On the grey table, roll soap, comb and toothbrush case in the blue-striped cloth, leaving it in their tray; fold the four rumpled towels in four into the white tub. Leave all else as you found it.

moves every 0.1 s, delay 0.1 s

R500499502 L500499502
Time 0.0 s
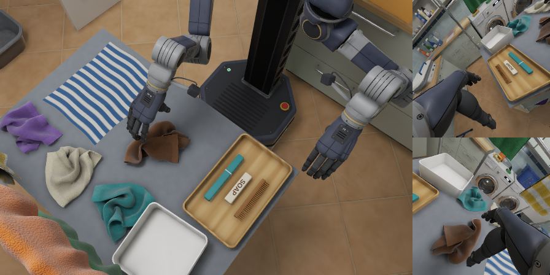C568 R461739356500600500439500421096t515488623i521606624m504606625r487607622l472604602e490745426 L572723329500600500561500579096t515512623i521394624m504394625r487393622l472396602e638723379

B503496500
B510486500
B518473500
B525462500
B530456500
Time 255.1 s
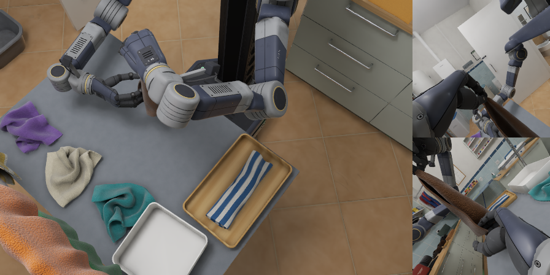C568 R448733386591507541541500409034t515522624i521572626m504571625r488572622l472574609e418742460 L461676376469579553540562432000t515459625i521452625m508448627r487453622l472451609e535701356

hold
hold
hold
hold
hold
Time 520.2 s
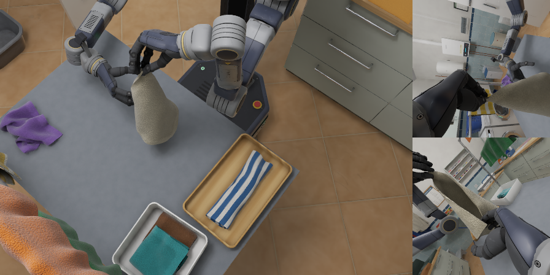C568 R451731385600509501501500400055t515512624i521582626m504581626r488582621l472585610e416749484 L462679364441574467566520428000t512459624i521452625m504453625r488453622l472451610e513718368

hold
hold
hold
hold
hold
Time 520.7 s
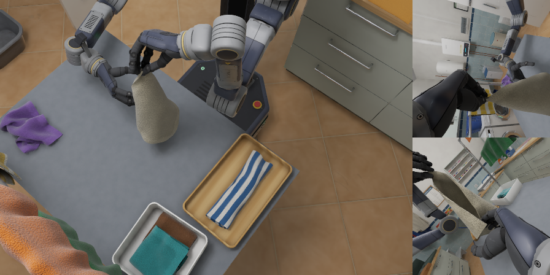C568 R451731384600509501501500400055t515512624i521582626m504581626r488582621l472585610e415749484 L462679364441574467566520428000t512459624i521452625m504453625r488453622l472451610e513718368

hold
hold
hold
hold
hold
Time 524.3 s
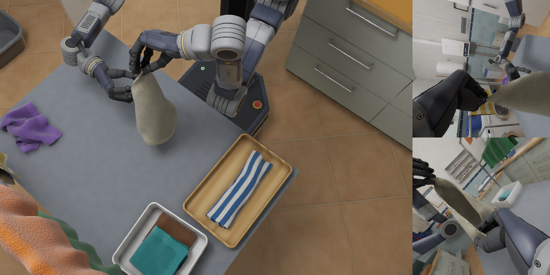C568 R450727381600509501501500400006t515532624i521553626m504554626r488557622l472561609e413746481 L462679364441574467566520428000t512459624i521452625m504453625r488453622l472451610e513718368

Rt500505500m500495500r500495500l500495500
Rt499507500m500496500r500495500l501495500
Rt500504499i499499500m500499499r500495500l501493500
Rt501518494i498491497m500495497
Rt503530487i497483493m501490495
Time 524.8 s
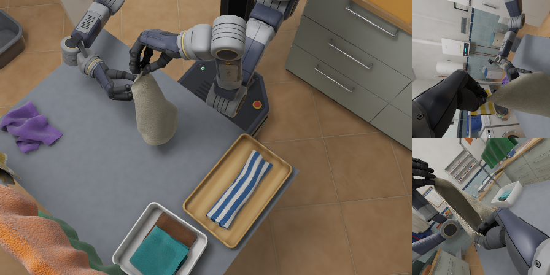C568 R450727381600509501501500400000t515535626i522550626m504549627r488549622l472552609e413746481 L462679364441574467566520428000t512459624i521452625m504453625r488453622l472451610e513718368

Rt505538481i497479490m502488494
hold
hold
hold
hold
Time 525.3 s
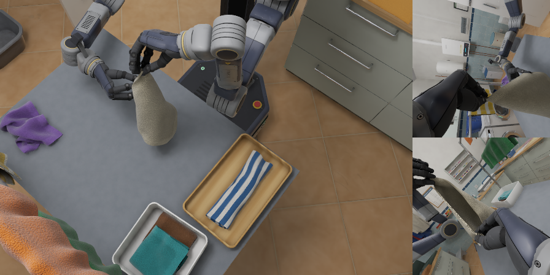C568 R450727381600509501501500400000t515537625i522548625m502546625r488547622l473549609e413746481 L462679364441574467566520428000t512459624i521452625m504453625r488453622l472451610e513718368

hold
Le504500498
Le518499490
Le532498484
Le538495483
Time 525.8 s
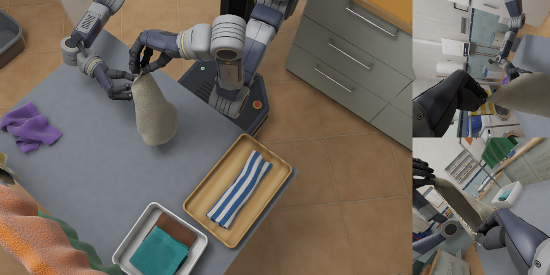C568 R450727381600509501501500400000t515537625i522548625m502546625r488547622l473549609e413747481 L461679364442574467566520428000t513459624i521452625m504453625r488453622l472451610e516718366

L501499501e538492485
Le540490486
Le541487488
Le541483490
Le539481493
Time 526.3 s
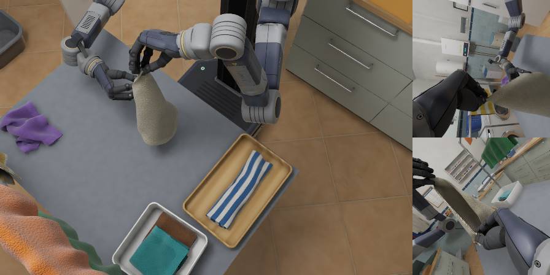C568 R450727381600509501501500400000t515537625i522548625m502546625r488547622l473549609e413747481 L462678364442574466567520428000t513459624i521452625m504453625r488453622l472451610e538713358

Le539478495
Le533480498
L501500501
Le505496500
hold
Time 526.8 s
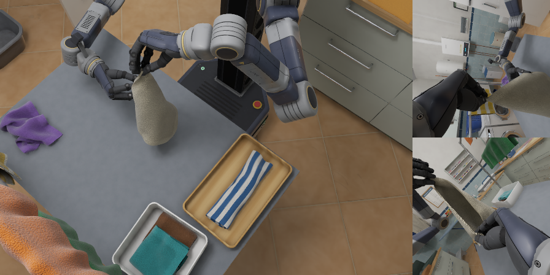C568 R450727381600509501501500400000t515537625i522548625m502546625r488547622l473549609e414746481 L462678364442574466567520428000t513459624i521452625m504453625r488453622l472451610e555703356

hold
hold
hold
R497496506500503505500e494496508 L502500503502495499500
R493493510500507510500e490494515 L502502504505489498500
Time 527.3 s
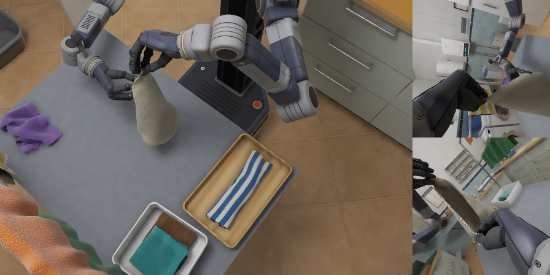C568 R450727381600509501501500400000t515537625i522548625m502546625r488547622l473549609e413746480 L462679364441574467566520428000t513459624i521452625m504453625r488453622l472451610e556702356

R491491513500508512500 L502502504507486497500
R491490513501508511500 L503502504507485497500
R492490512501508511500 L503502504507485498500
R492491512501508512500 L503503504507485498500
R492491512501507512500 L503503503508485498500
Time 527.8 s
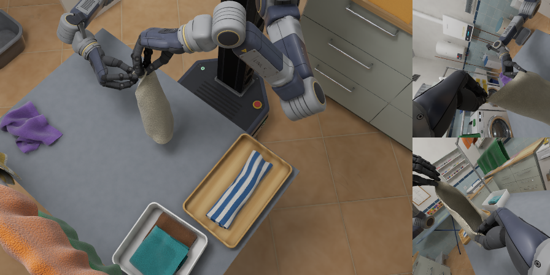C568 R445723386595529487486500401000t515537625i522548625m502546625r488547622l473549609e408743490 L463680365454581463583524449000t513459624i521452625m504453626r488453622l472451610e559699356

R492490512501507512500 L503504504508485498500
R493490512502507512500 L503504505508485499500e505488501
R493490513502508512500 L503504505508486499500
R493490513502508512500 L503505505508486499500
R493490512502507512500e486483511 L503506505508485500500
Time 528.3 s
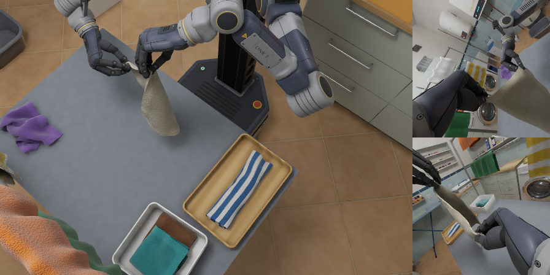C568 R440719392583550475472498404000t515537625i522549625m502546626r488547622l473549609e404736497 L465683367467587465594527478000t513458624i522452625m504453626r488453622l472451610e562693356

R493489512502507512500e486481509 L503506505509485500500
R494490512502507511500e488480509 L503506505509486500500
R494489512502507511500e490479508 L503506506509486501500
R495489512503507512500 L504507507509486501500
R495489511503507512500 L504507506509486501500e501491501
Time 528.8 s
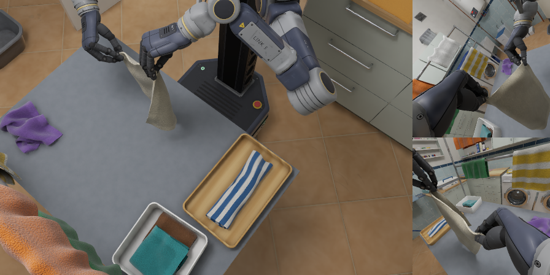C568 R436715398566567467460494408000t515537625i522549625m502546626r488547622l473549609e397726503 L466687370475593472596528509000t513458623i522451625m504453626r488453622l472451610e562690356

R495490511503507512500 L504507506508486502500e501492501
R495490511503506512500 L504508506508486502500
R496490511503506512500 L503509507509486502500
R497490510504507512500 L503509507509486502500
R497490510504507512500 L503510507509486503500
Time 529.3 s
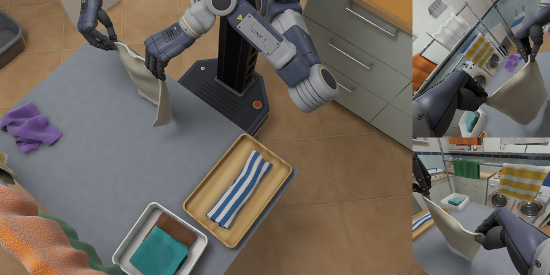C568 R432710404544582464450489414000t515537625i522549625m502546626r488547622l473549609e392713505 L468692373479596481588527538000t513458623i522451625m504453626r488453622l472451610e562687356

R497490510504506512500 L504511507509486504500
R498490509505506512500 L504511507508486504500
R499490509505506512500e496463494 L503511507508486504500
R499491509505505512500 L503511507508486504500e497498499
R498491509505505512500 L503511507508487504500
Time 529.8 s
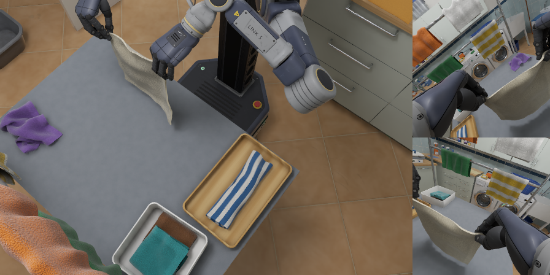C568 R429705409520592467443483419000t515537625i522549625m502547626r488547622l473549609e389695503 L469698377475596491573525564000t513457623i522451625m504453626r488453622l472451610e560687356

R499492508504505511500 L503510506507488504500
R500495505502503507500 L502506504505493502500
hold
L501500501500499500500
hold
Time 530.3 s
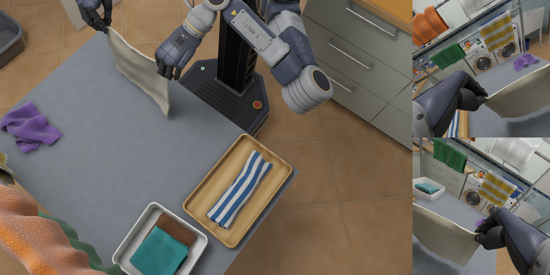C568 R427702412503596471441479422000t515537625i522549625m502547626r488547622l473549609e389684501 L470702379471596497560521577000t513457623i522451625m504453626r488453622l472451610e558687355

L501499501500500500500
L501499501
hold
hold
R501500501500501500500
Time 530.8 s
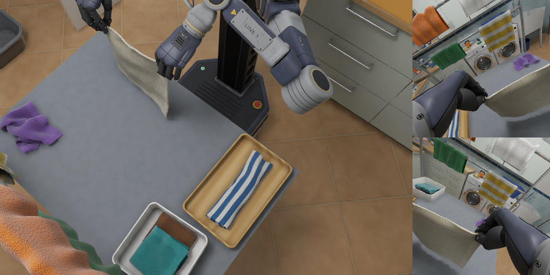C568 R427702412503596471441479422000t515537625i522549625m502547626r488547622l473549609e389684501 L470702379472596497560521577000t513457623i522451625m504453626r488453622l472451610e558687355

hold
hold
hold
hold
hold
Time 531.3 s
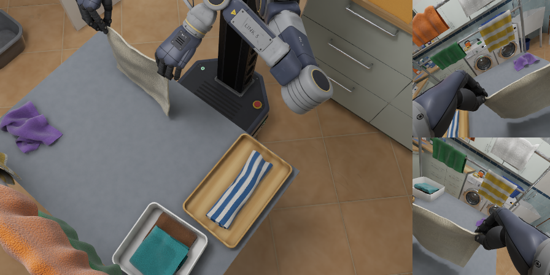C568 R427702412503596471440479423000t515537625i522549625m502547626r488547622l473549609e389684501 L470702379472596497560521577000t513457623i522451625m504453626r488453622l472451610e558687355

hold
hold
hold
hold
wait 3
R500506500501500499500 L501505499501500500500
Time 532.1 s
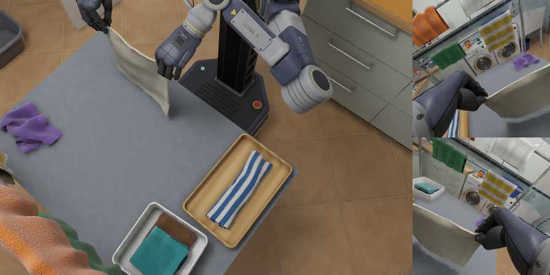C568 R427702412503596471440479423000t515537625i522549625m502547626r488547622l473549609e389684501 L470702379472596497560521577000t513457623i522451625m504453626r488453622l472451610e558687355

R498514499 L500511497501500499500
R496519497502500499500 L498516494502500498500
R494522494503500498500 L496518491503500498500
R491522490503500498500 L493518487503500498500
R488519486503500498500 L490518484503499498500e502511500
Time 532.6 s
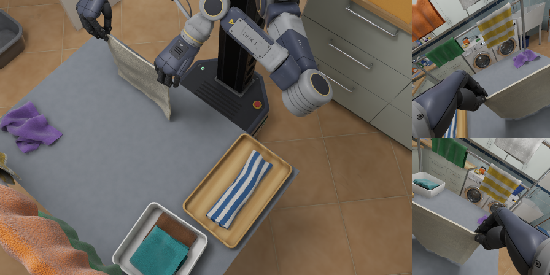C568 R425710410506597474440483422000t515538625i522549625m502547626r488547622l473549609e389689501 L469709376474596500561517578000t513457623i522451625m504453626r488453622l472451610e559692355

R487517484503500497500 L488517484503499498500e499507500
R487516484503500497500e500505493 L488516483503500497500
R487516484503500498500 L487515483503500497500
R487516484503500498500 L487516484503500498500
R487517484503500498500 L488517484503500498500
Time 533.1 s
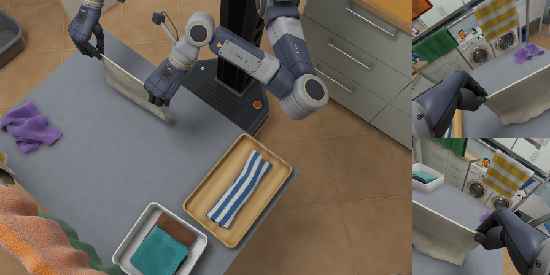C568 R419720401511598481439491421000t515538625i522549625m502547626r488547622l473549609e388693497 L462718367479598506561509579000t513457623i522451625m504453626r488453622l472451610e558697355

R488517485503500498500 L489518484503500498500
R488517485502500498500 L489518485503499498500
R489518486502500498500 L489518486502499498500
R489519486503500498500e501506489 L489518486502500498500e493506500
R489519486503500498500e501505488 L489519485503500499500e492506501
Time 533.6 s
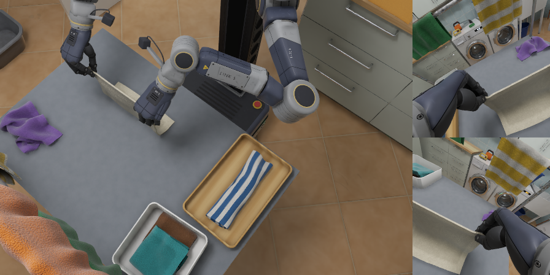C568 R412730393515598486439498421000t515538625i522549625m502547626r488547622l473549609e389699492 L456728359483598511561501579000t513457623i522451625m504453626r488453622l472451610e554703355

R488518485502500498500e501506488 L489519485503500498500e492507501
R488518485502500498500 L489518485502500498500e489508501
R488518485503501498500 L488517485502500498500e487507501
R488517485503501498500 L488517484503499498500e489504500
R488517485502500498500 L488517484503499498500
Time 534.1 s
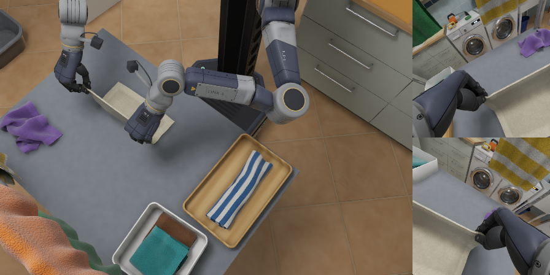C568 R405741384519598492439505421000t515537625i522549625m502547626r488547622l473549609e389702485 L449739350487598517561495579000t513457623i522451625m504453626r488453622l472451610e549706356

R487516484502500499500 L487516483502500498500
R487515483503500499500 L487515483502500498500
R487515484503500498500 L488515484503500499500
R490513487 L490512487502500499500
R492509490501500499500 L493509490501500499500
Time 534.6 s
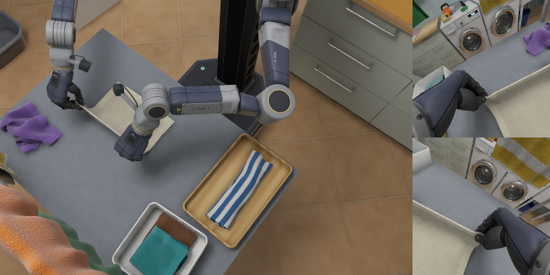C568 R398750375523597498440513421000t515537625i522549625m502547626r488547622l473549609e392705476 L442748341491597522561488578000t513457623i522451625m504453626r488453622l472451610e541708356

R496504495 L497504495
hold
L501499501
hold
hold
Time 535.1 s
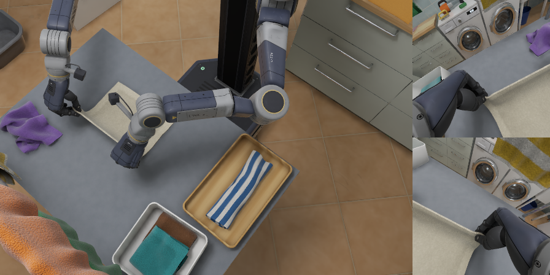C568 R396753372524597499440514421000t515537625i522549625m502547626r488547622l473549609e393706473 L440751338492597523561486578000t513457623i522451625m504453626r488453622l472451610e538709357

hold
L500499501
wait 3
R504498505498500502500e498498506 L505498507498500501500
R508497510496500504500e496498515 L509498513496500503500
R511495514494500505500 L514498517494500505500
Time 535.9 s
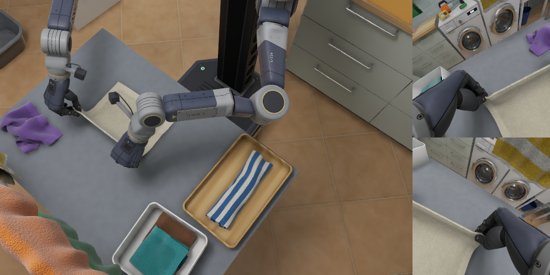C568 R396753372523597497440512421000t515537625i522549625m502547626r488547622l473549609e392706474 L440751339491597522561488578000t513457623i522451625m504453626r488453622l472451610e539709357

R512495516493500505500 L516497519493500506500e523506501
R513496517492500506500 L516498520493500506500e523507502
R513498517492500506500 L516499521492500506500e521509503
R514499517492500506500 L515500521492500506500e521511504
R514500518492500507500 L515501521492500506500e520513506
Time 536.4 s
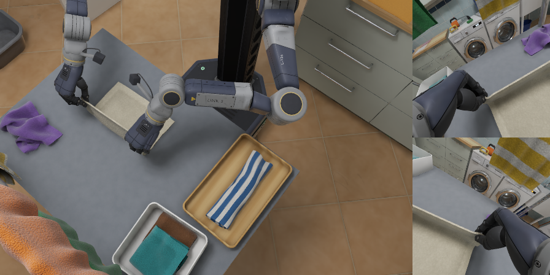C568 R402751380513598484439495421000t515538625i522549625m502547626r488547622l473549609e391709486 L448750348481598509561505579000t513457623i522451625m504453626r488453622l472451610e552714358

R515502519491500507500 L516503520491500507500e520516509
R515504519490500507500 L517504520491500507500e521519511
R515505519490500507500 L516505520491500507500e520520512
R515506519491500508500 L516506520490500508500e520522515
R514507519491500508500 L515508520490500508500e521524518
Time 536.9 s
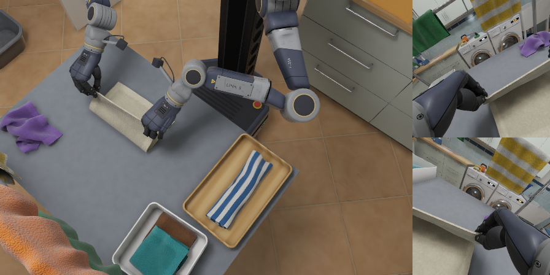C568 R409752389500594467441473424000t515538625i522549625m502547626r488547622l473549609e393719499 L455752359468595492559526576000t513457623i522451625m504453626r488453622l472451610e563723363

R514509518490500508500 L515509519490500508500e521524521
R513511517490500508500 L515511518490500507500
R512512516491500508500 L514512517490500507500
R511512514491500507500 L512511515491500507500
R510510512492499506500 L509510513493500506500
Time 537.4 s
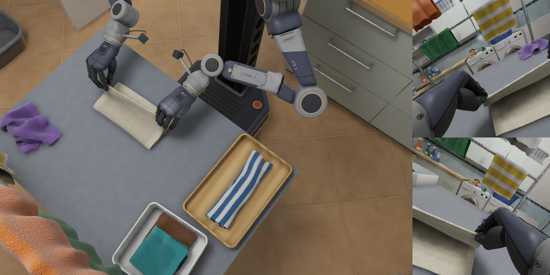C568 R416758398487586450446452431000t515538624i522549625m502547626r488547622l473549609e405734514 L463757368455586475554548569000t513457623i522451625m504453626r488453622l472451610e575736375

R506505507 L505506508496500503500
hold
hold
R500500500
hold
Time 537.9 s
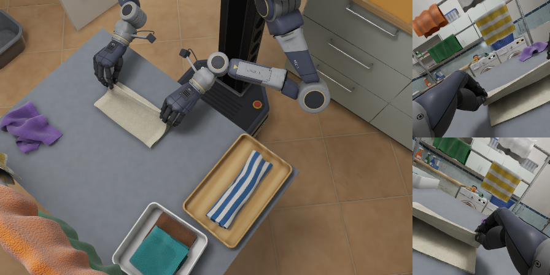C568 R418760401483581444450444434000t515538624i522549625m502547626r488547622l473549609e412739521 L465760371451582470551555566000t513457623i522451625m504453626r488453622l472451610e579739381

hold
hold
hold
R502503503499500501500 L503504502498500502500
R503507506498500502500 L504508504
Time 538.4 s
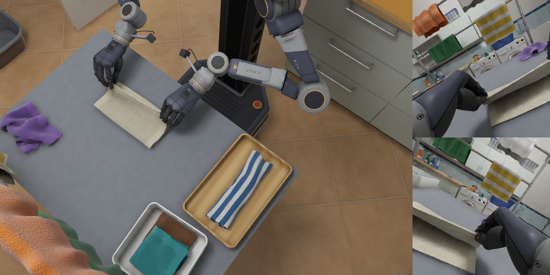C568 R418760401483581444450444434000t515538624i522549625m502547626r488547622l473549609e412739521 L465760371451581469551556566000t513457623i522451625m504453626r488453622l472451610e579739381

R504509508497501502500 L505510506498500502500
R505509507497500502500 L505510506497500502500
R505509506498500502500 L505510505
R504509506499500501500 L504510506498501501500
R504509505499500501500 L504510505
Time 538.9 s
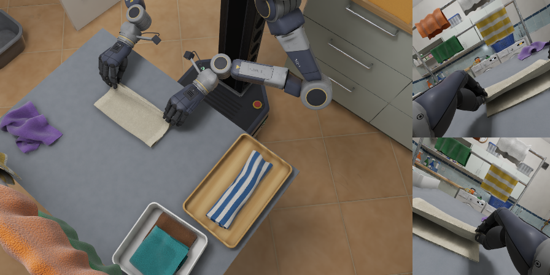C568 R421765404480578441451440437000t515538624i522549625m502547626r488547622l473549609e418742526 L467765374448578466549560563000t513457623i522451625m504453626r488453622l472451610e582741385

R504508505 L504509505499500501500
R502505504499500500500 L503505503
hold
hold
hold
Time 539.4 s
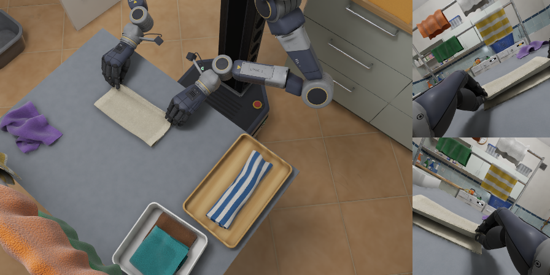C568 R421768406479577440452438438000t515538624i522549625m502547626r488547622l473549609e421743528 L468768375447577465549561562000t513457623i522451625m504453626r488453622l472451610e584741386

R500498500t504531485i497483492m503494496r500502500l499502500 L500499500t506473486i498516492m501507495r500498500l500498500
R500498499t502513494i499500499m501505499r498514503l498510501 L500498500t504491495i499498500m500494499r500492500l498489501
R499498499t500491500i499514501m500517500r499521501l499522501 L500498499t502514501i501486501m499484500r499481502l499477501
R499498499t500482500i499520499m500520500r500520499l501522500 L500498499t502524502i500479500m500479502r500479501l501478500
R499498499t500478501i499519498m501517499 L499498500t502526502i499481498m501484500r501486500
